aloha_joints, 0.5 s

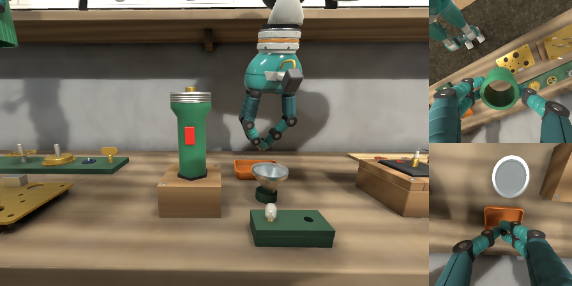R joints 112 56 -75 106 83 -84 -20, 534 -93 74, 21 1 -98, -10 100 -1, 0, tips 0 -7 145, 12 6 146, -12 8 147. L joints 151 89 -96 118 -58 95 118, 402 239 247, 0 0 -100, 52 85 0, 51, tips 0 34 145, 12 -34 147, -12 -33 147. Torso joints 380. Base. Head 0 14. Camera 188 0 154, 97 0 -24, 0 -100 0
[2.633, 1.546, -1.671, 2.066, -1.014, 1.664, 2.062, 0.40, 0.000, 0.034, 0.145, 0.012, -0.034, 0.147, -0.012, -0.033, 0.147, 1.962, 0.979, -1.317, 1.851, 1.454, -1.471, -0.348, 0.00, 0.000, -0.007, 0.145, 0.012, 0.006, 0.146, -0.012, 0.008, 0.147, 0.380, 0.000, 0.000, 0.000, -0.001, 0.244]

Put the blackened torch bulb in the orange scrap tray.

[2.633, 1.546, -1.671, 2.065, -1.014, 1.664, 2.062, 0.28, 0.000, 0.012, 0.138, 0.012, -0.015, 0.142, -0.012, -0.016, 0.143, 1.918, 0.960, -1.334, 1.828, 1.399, -1.437, -0.263, 0.00, 0.000, 0.000, 0.142, 0.012, 0.001, 0.144, -0.012, 0.002, 0.144, 0.380, 0.000, 0.000, 0.000, -0.001, 0.243]
